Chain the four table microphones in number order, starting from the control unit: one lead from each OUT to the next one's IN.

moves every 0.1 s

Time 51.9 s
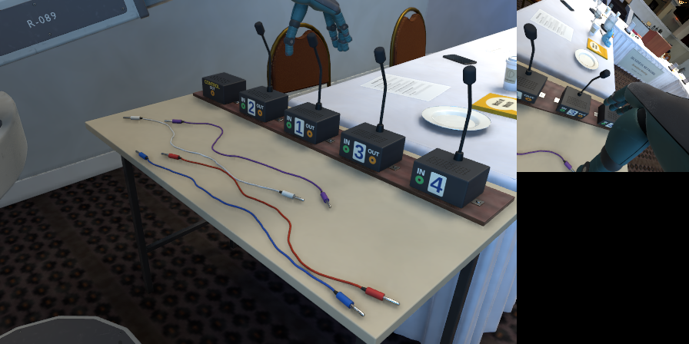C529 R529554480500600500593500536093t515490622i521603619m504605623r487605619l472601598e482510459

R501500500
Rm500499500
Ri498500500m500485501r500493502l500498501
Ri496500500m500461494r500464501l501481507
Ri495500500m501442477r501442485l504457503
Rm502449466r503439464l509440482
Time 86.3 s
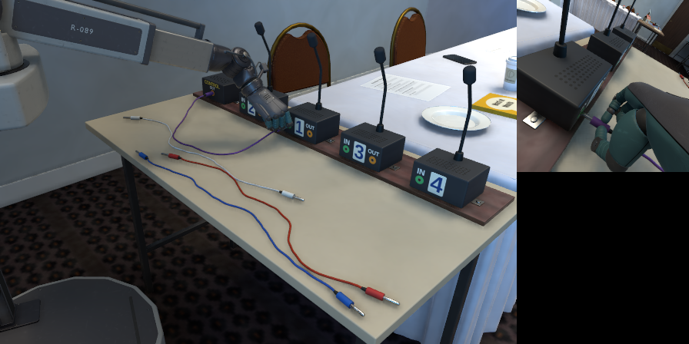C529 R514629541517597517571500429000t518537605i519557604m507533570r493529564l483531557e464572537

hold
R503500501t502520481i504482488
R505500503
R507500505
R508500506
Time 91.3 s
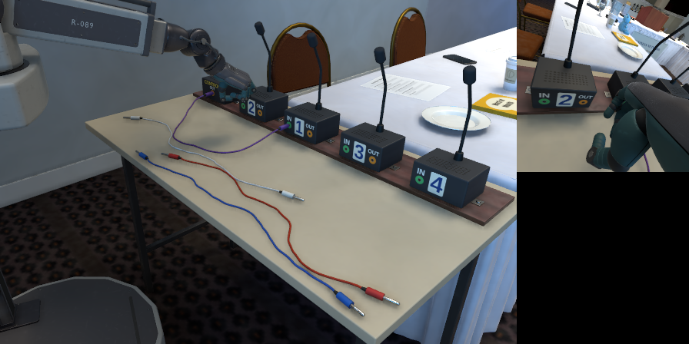C529 R483612558497597524599500515011t517527604i518569606m507536587r492531578l482532570e439557524

R483501515500481500500
R483502515500480500500
R482503515501480501500
R481503515501480501500
R480503514501480501500
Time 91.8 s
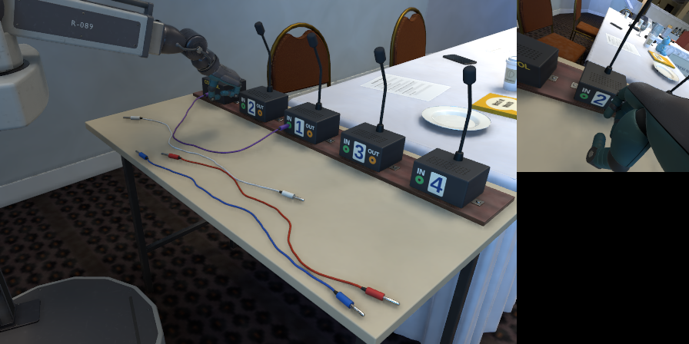C529 R472613566489597521588499548011t517527604i518569606m507536587r492531578l482532570e437558524

R478504513501480501500
R477505512500480501500
R476505511500480501500
R476505511501480501500
R476506511501481501500
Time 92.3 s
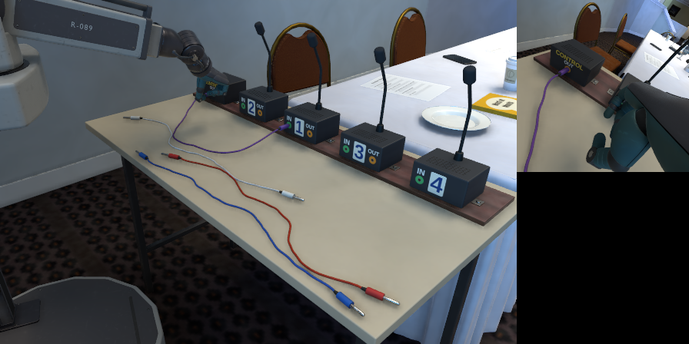C529 R460616572482597517565499576011t517527604i518569606m507536587r492531578l482532570e435559526

R476506511500481501500
R477506512500480501500
R477507512500480501500
R476509513500481501500
R472511516500482502500
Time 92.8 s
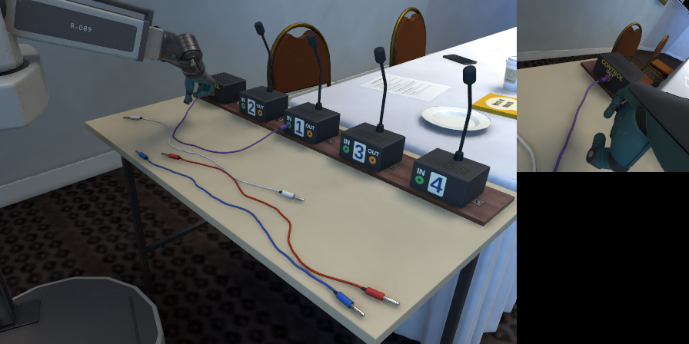C529 R446620579477597509536500593011t517527604i518569606m507536587r492531578l482532570e434562531

R473513516500487501500
R479515513501494501500
R487511508
R495505503
hold
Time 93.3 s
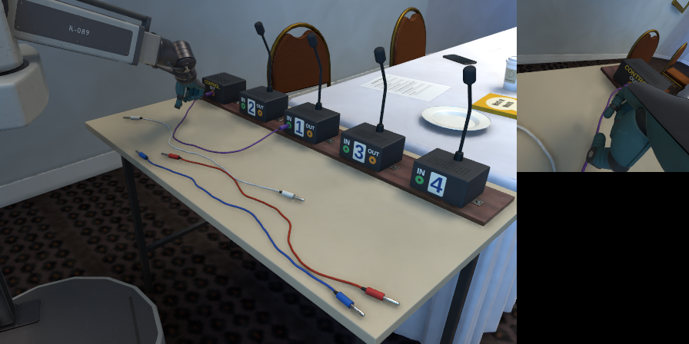C529 R438625583476597507528500596011t517527604i518569606m507536587r492531578l482532570e430567536

R501500499500500500500
hold
B495501500
B483505500
B468510500
B456513500
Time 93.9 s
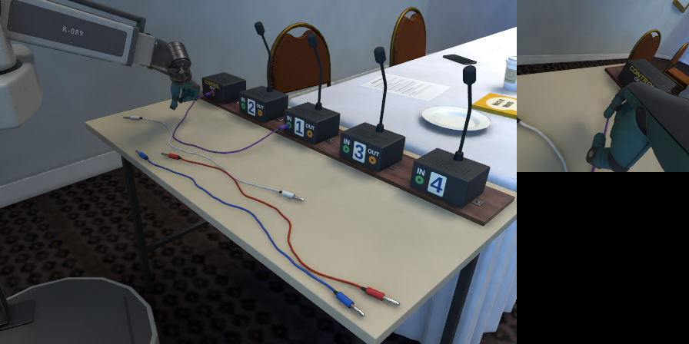C529 R432625583475597507528500596011t517527604i518569606m507536587r492531578l482532570e423568535

B451514500
B452514500
B462512500
B477507500
R504501500
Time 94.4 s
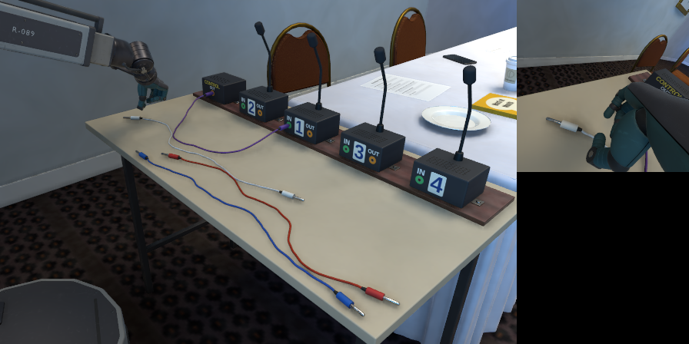C529 R409624581476597507528500596011t517527604i518569606m507536587r492531578l482532570e402568533

hold
hold
hold
hold
hold
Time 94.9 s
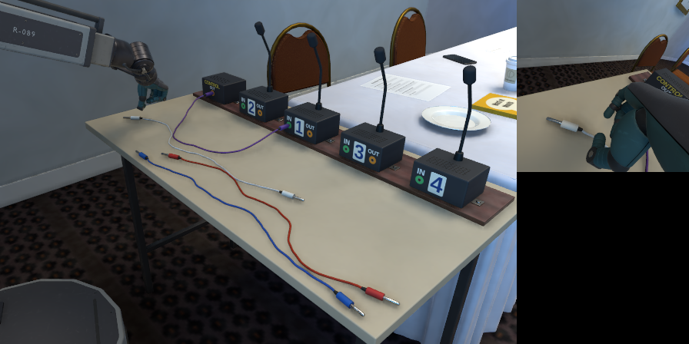C529 R409625581476597507528500596011t517527604i518569606m507536587r492531578l482532570e401567533

hold
R491506502
R480514505
R476521506
R480525506500500501500t501502500i500498500
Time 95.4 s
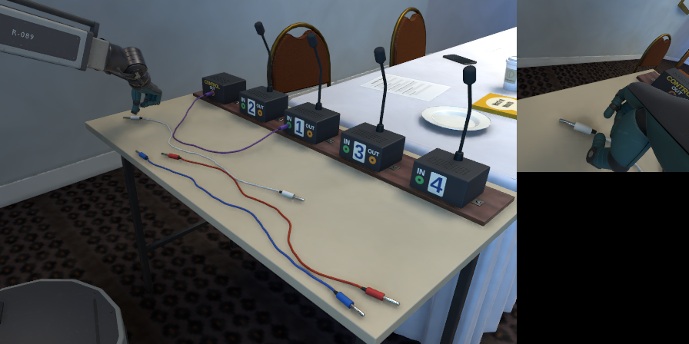C529 R403630583476597507528500596011t517527604i518569606m507536587r492531578l482532570e396571535

R487524504t500505500i500495499
R495520501i500495499
R499511500i501495499
Ri501495499
Rt501501499i501495499
